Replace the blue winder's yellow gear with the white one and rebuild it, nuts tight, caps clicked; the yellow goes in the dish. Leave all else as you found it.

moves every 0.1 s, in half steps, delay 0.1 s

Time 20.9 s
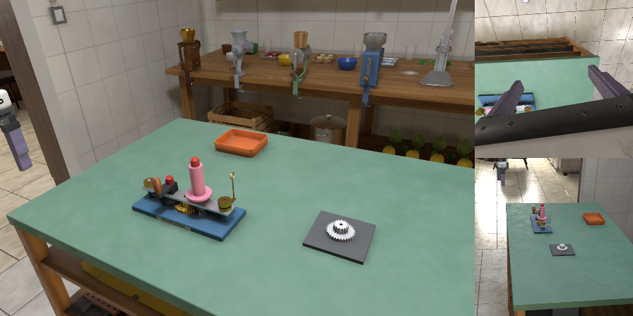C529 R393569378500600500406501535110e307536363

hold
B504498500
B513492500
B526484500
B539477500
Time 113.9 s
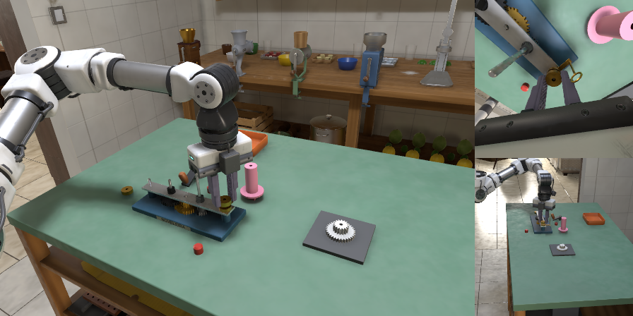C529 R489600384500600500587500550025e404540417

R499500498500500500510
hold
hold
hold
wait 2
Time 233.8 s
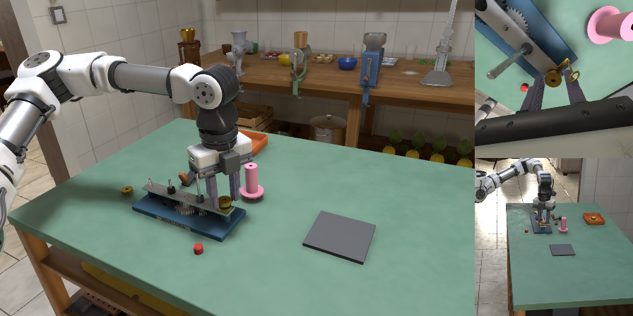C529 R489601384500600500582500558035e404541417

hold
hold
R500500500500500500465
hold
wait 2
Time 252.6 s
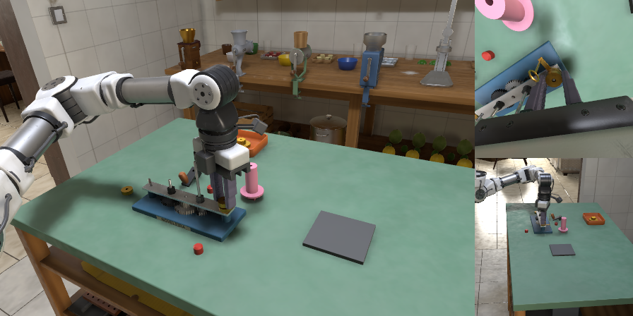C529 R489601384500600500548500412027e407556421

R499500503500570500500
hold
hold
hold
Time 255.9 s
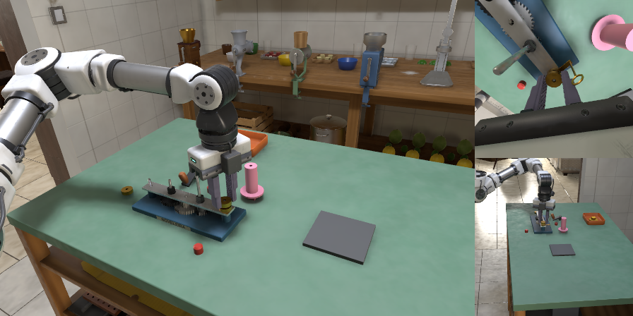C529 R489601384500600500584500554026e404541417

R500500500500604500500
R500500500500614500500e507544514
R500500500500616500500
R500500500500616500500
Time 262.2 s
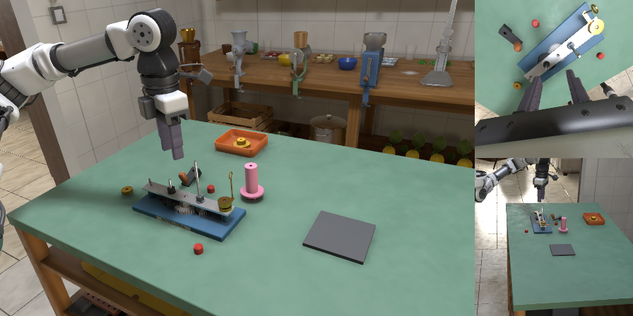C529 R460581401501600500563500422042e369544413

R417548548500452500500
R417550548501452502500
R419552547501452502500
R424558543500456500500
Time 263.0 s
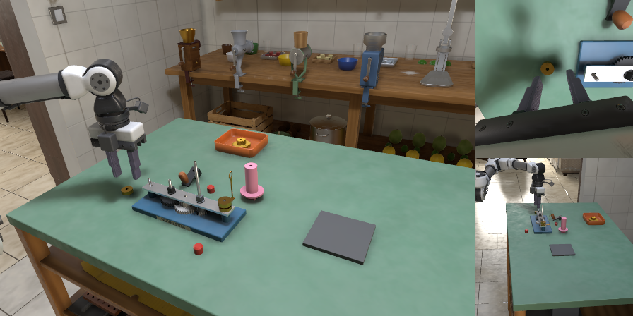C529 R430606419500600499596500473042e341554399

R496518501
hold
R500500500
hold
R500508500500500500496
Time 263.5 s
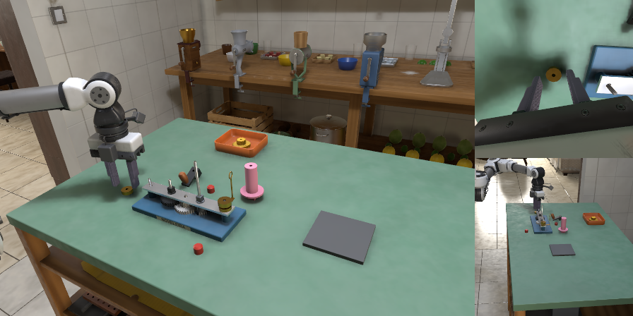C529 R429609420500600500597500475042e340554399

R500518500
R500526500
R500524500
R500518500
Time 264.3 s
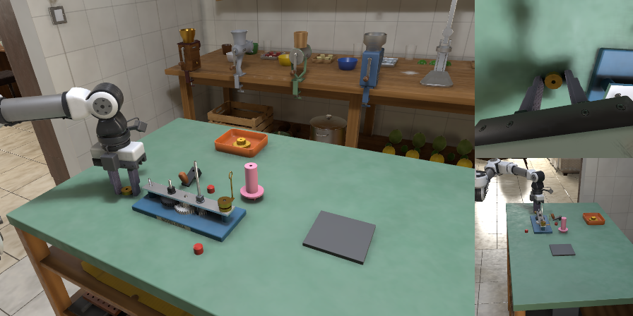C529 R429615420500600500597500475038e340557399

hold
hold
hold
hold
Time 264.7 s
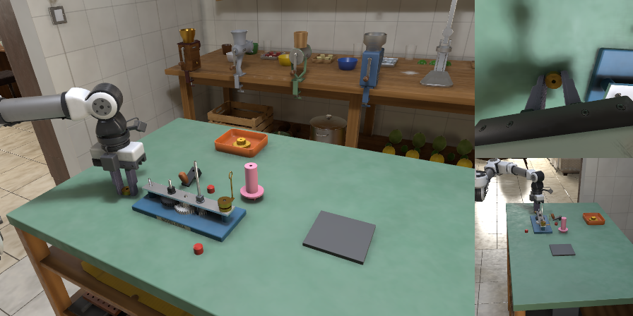C529 R429615420500600501597500475025e340557399

hold
R502486499500496500500
R503464497500490500500e504488501
R514444493500468500500
R531434485500436500500
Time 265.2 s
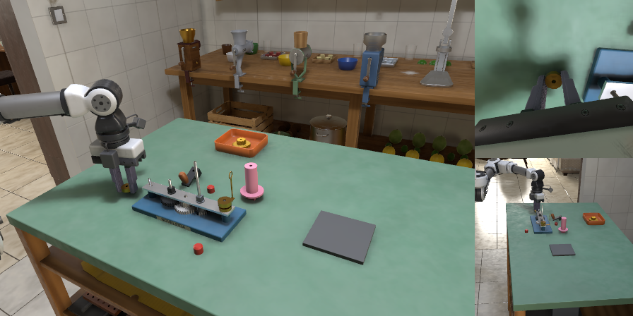C529 R429610419500600501598500481025e341554399

R543434477500412500500
R548440473499402498500
R548452475499400498500e543458513
R548466475500400500500e544494529
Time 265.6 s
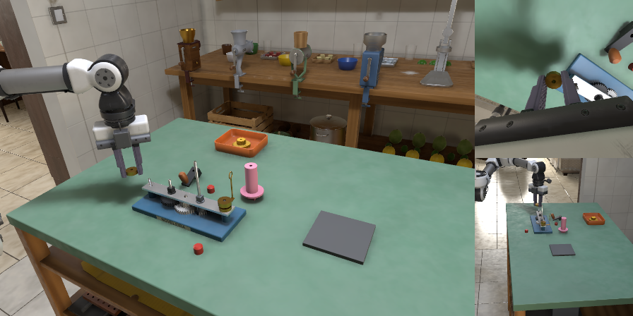C529 R438597414500600500590500543025e349540400

R543488479500414500500e537502527
R529508486500438500500e526494514
R516518490500462500500
R507516496
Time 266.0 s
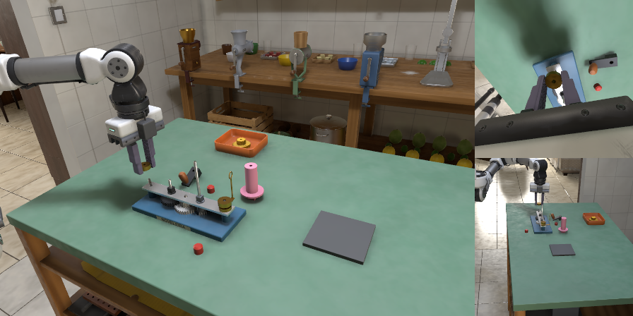C529 R446595410499600500555500584025e355540404

R502510499
R498506501
R498506501
R500504500
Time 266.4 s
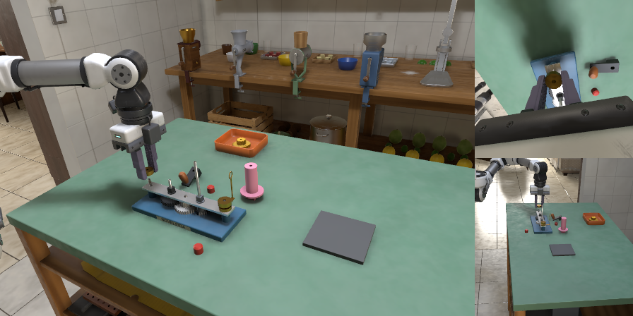C529 R446597410500600500551500586025e355540405

R500504500
R500502500
R500500500
hold
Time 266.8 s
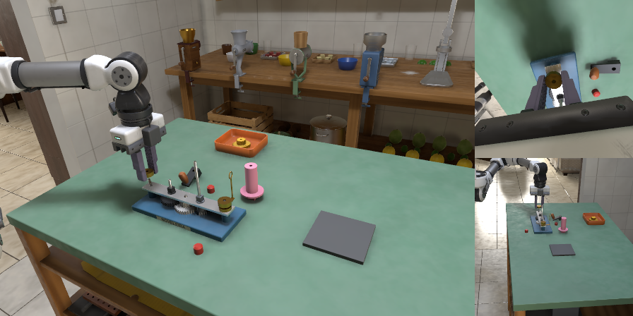C529 R446598410499600500552500586025e355540405

hold
R502500499500496500500
R502500499500494500500
hold
R500504500
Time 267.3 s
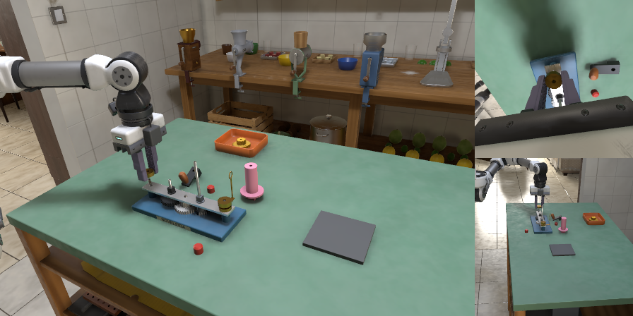C529 R446598410499600500549500587025e356540405

R500512500
R500518500
R500520500
R500520500
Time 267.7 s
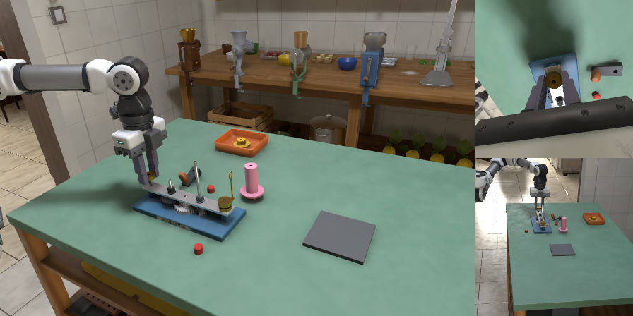C529 R446601410499600500549500587025e356541405

R500514500
hold
hold
R500498500502548499500
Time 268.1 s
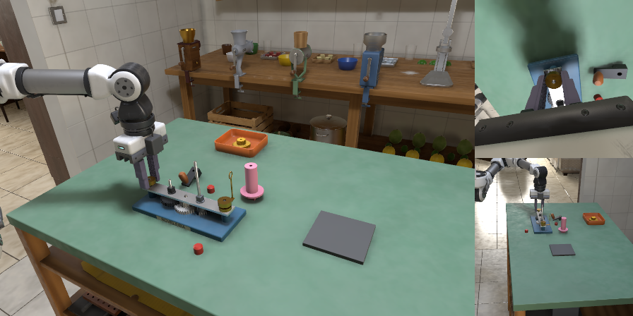C529 R446603410499600500549501587025e356542405

R500498500500598500500e497544516
R500500500500620500500
R501500502500622500500
R501500502500622500500
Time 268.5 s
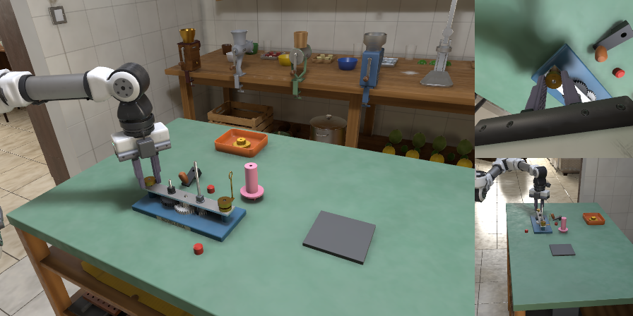C529 R446603410500600500596500527025e355551409

R501500502500622500500
R501500502498622501500e505544513
R501500502498622501500e502518506
R501500502500622500500e503504501
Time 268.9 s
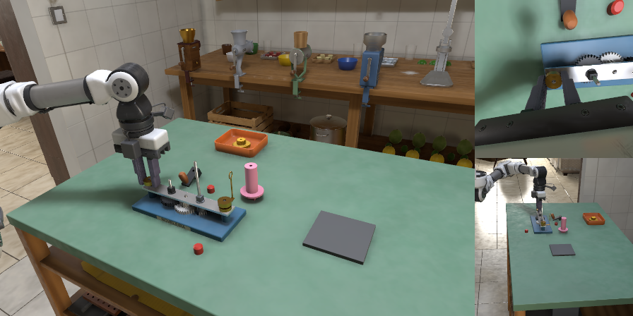C529 R446603410500600500581500442025e356558411

R501500502500622500500e503504501
R501500502500622500500e502498499
R503500501500622500500
R503500501501622502500e502490499
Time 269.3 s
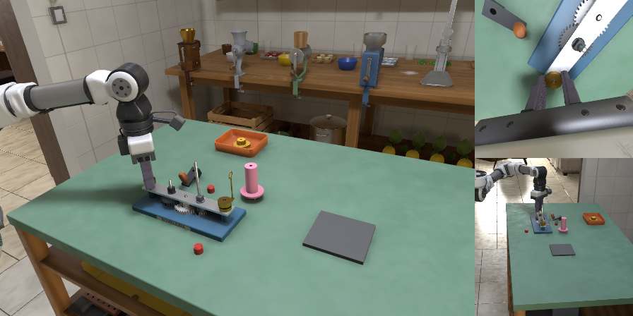C529 R446603410500600500506500400025e356559411

R503500501500622500500e502494499
R502500499500622500500e500500500
R502500499500622500500e502496499
R502502499500622500500
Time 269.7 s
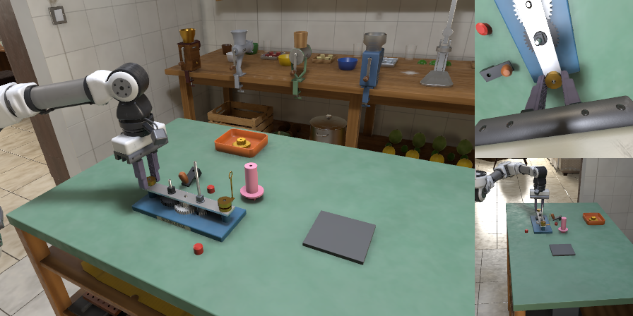C529 R446603410500600500426500432025e356558411

R502502499500622500500e502496499
R502502499499622503500e503494501
R502502499501622502500e502490499
R500502500499622503500e503498501
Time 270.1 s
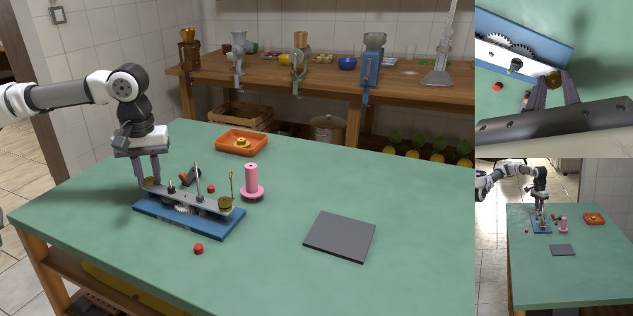C529 R446603410500600500401500514025e356558411

R500502500499622503500e503506503
R500502500501622502500e502494499
R500502500501614502500e500496500
R500502500501574502500
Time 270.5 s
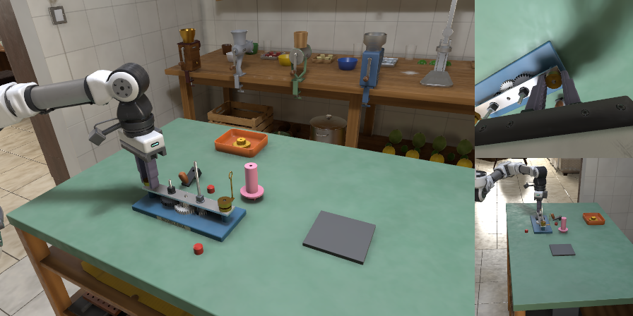C529 R446603410500600500447500585025e356558411

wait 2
R500502500501500502500
hold
R500502500501500502510
hold
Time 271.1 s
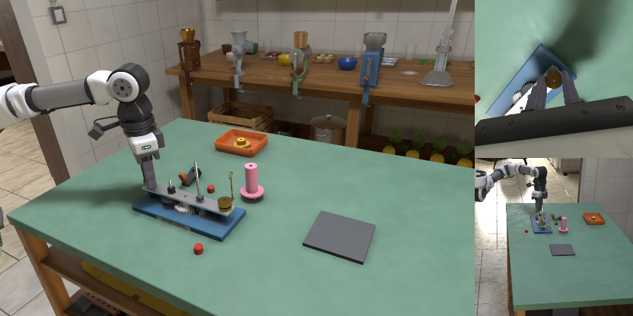C529 R446603410500600500458500591025e356559411

hold
hold
R500500500500492500500
R500500500500450500500
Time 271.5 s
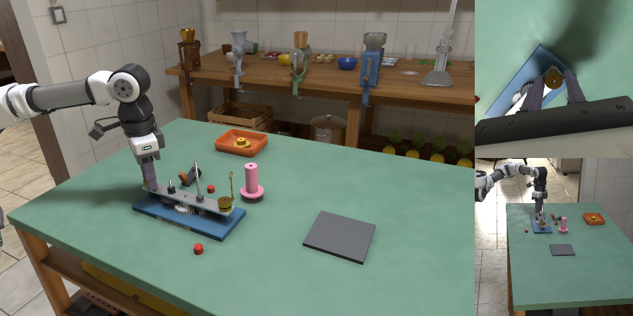C529 R446604410500600500457500590035e356559411

R500500500500406500500
R500498500500382500500
R500498500502378499500e492450484
R500500500502378499500
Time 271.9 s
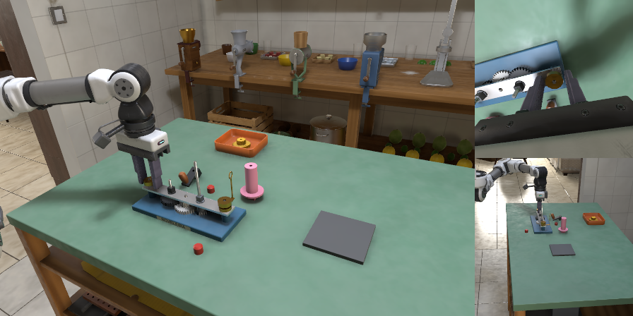C529 R446604410500600500406500534035e356551409

R500500500500378500500
R500500500499378498500
R498500501501378497500e497488492
R499500498502378499500e497496497
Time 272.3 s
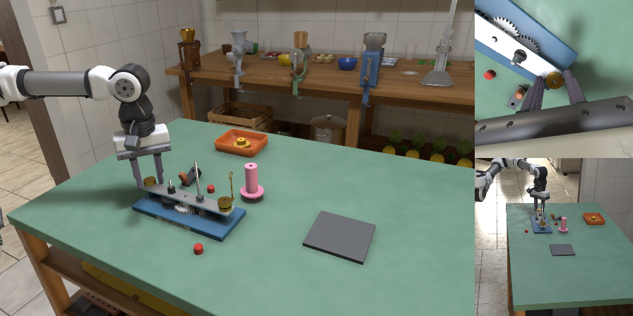C529 R446604410500600500414500449035e355543406

R500500500500378500500e499506503
R500500500500378500500e499496498
R500500500501378497500e500504500
R500500500502378499500e499496498
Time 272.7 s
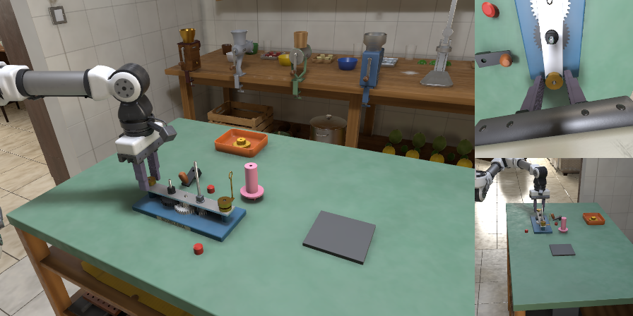C529 R446604410500600500486500401035e355543406

R500500500500378500500e501504502
R500500500500378500500e499496498
R500500500502378499500e501504502
R500500500502378499500e499496498
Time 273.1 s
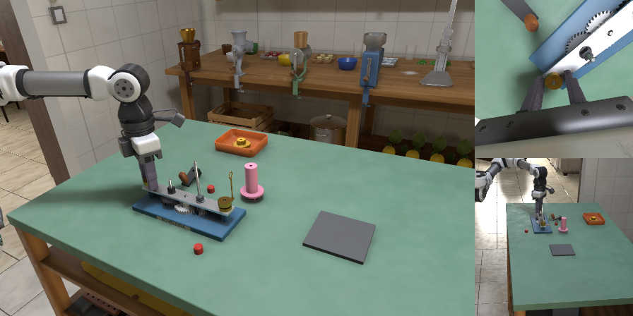C529 R446604410500600500568500427035e355543406

R500500500501380497500e498506501
R500500500500378500500e497496499
R500500500500378500500e501502502
R500500500500378500500e504494499
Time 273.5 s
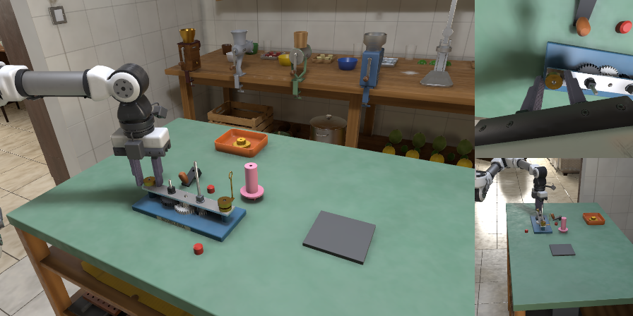C529 R446604410500600500600500507035e355543406

R500500500502378499500e501504502
R500500500502378499500
R500500500500386500500e502472489
R500500500500428500500
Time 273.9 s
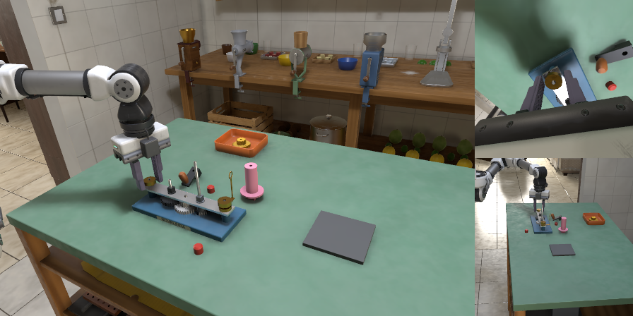C529 R446604410500600500559500581035e355540405

R500500500500472500500
hold
hold
R500500500500502500465
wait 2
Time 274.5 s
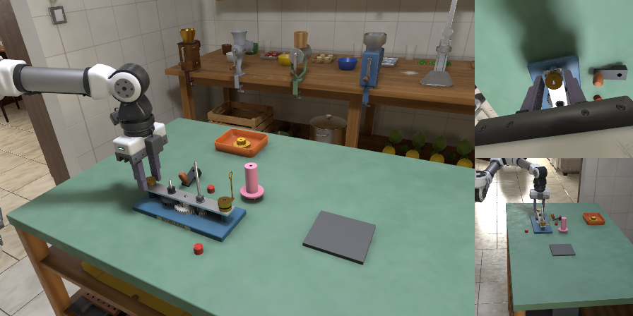C529 R446604410500600500549500587035e356539404

hold
hold
hold
R500500500500508500500
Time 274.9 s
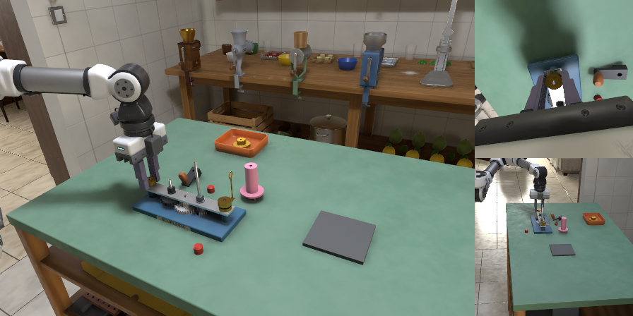C529 R446604410500600500549500587026e356539404

R500500500500548500500
R500500500500594500500
R500500500500618500500
R500500500498622501500e501554521
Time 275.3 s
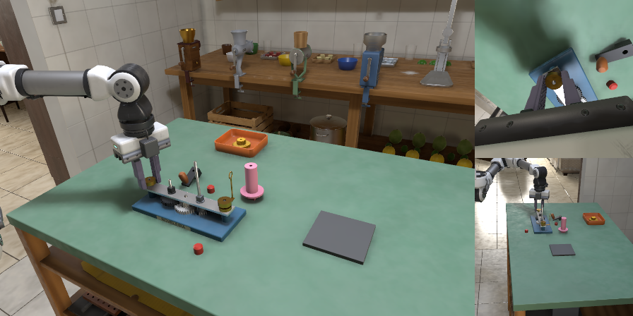C529 R446604410500600500588500547026e355545406

R500500500498622501500
R500500500498620501500
R500500500500622500500
R500500500500622500500
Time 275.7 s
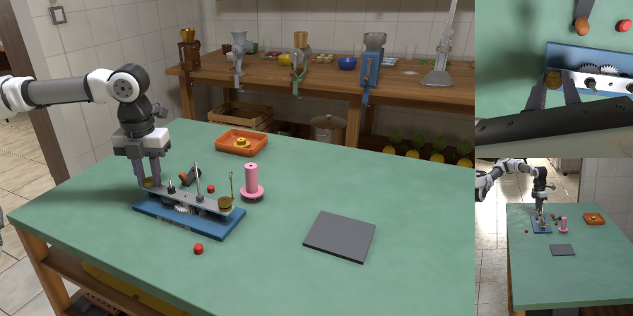C529 R446604410500600500592500461026e355555410

R500500500500622500500e504526507
R500500500500622500500e501508502
R500500500500622500500
R500500500500622500500e502498499
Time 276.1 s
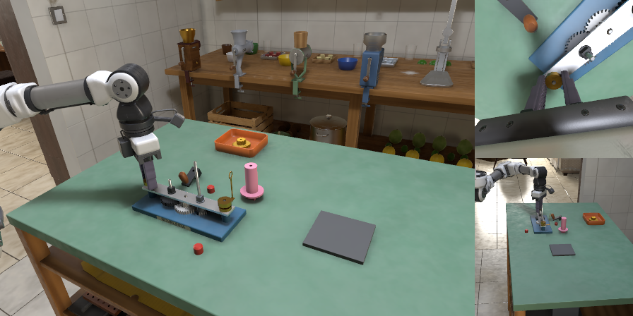C529 R446604410501600500528500404026e356559411

R500500500499622503500e500494500
R500500500501622502500e499490498
R500500500500622500500e499496498
R500500500498622501500
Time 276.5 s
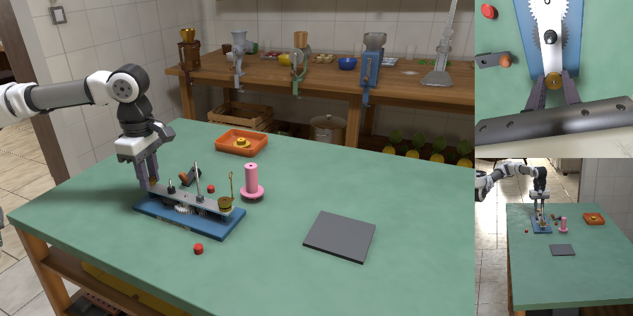C529 R446604410500600500443500418026e356558410

R500500500498622501500e502496499
R501500502499622503500
R501500502501622502500e503496501
R501500502500622500500e502494499
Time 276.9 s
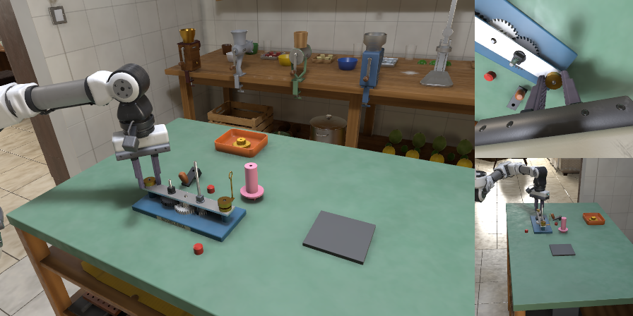C529 R446604410500600500400500492026e356559411

R500500500500622500500
R500500500500622500500e502498499
R500500500498622501500e502496499
R500500500500614500500
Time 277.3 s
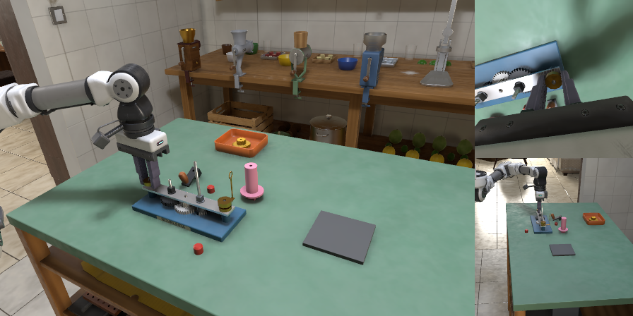C529 R446604410500600500431500573025e356558411

R500500500500574500500
hold
hold
hold
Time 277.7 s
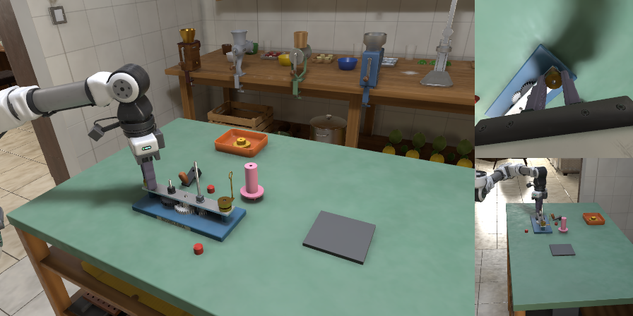C529 R446604410500600500458500591025e356561411

R498500501501500502510
hold
hold
R500500500500500500500
hold
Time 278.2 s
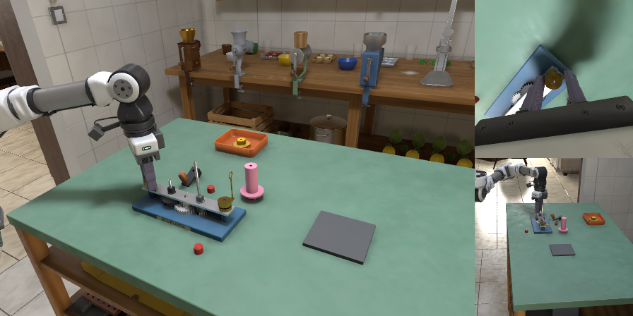C529 R446604410500600500458500591035e356561411

hold
R500500500500474500500
R500500500500426500500
R500500500500392500500
R500500500500380500500
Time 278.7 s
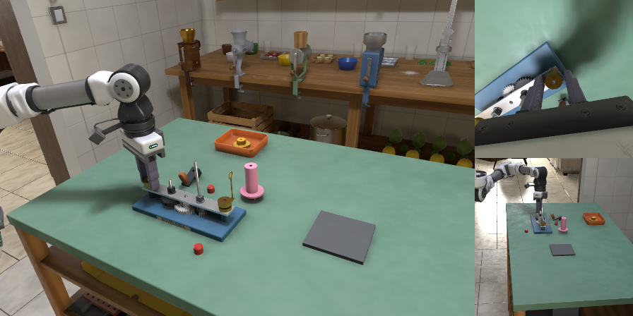C529 R446604410500600500423500563035e356557410

R500500500502378499500
R500500500502378499500
R500500500501378497500e496452482
R500498500501378497500
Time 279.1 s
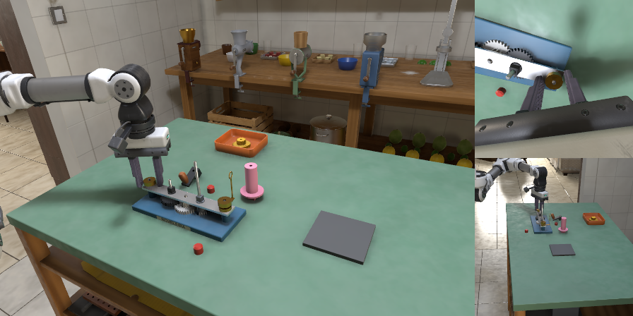C529 R446604410500600500402500480035e355547407

R500500500499378498500e498470488
R500500500500378500500e501490496
R500500500500378500500e500500500
R500500500502378499500e500500500
